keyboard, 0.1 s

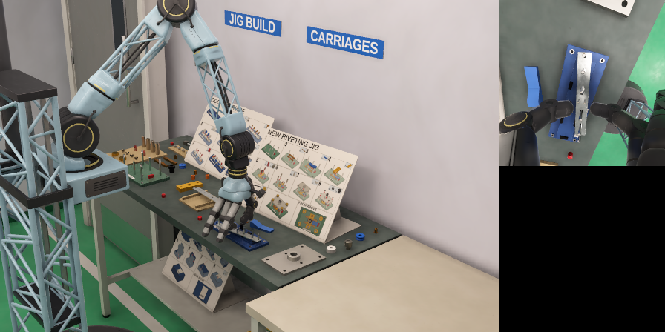R -37 961 1927, 1 100 1, -64 1 -77, 25, tips 0 -25 157, 30 125 157, 0 23 160, -30 125 157. Base. Camera 1011, 0 36 93, 100 0 0

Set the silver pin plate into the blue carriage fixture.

> d4 f2 s3 j1 x1
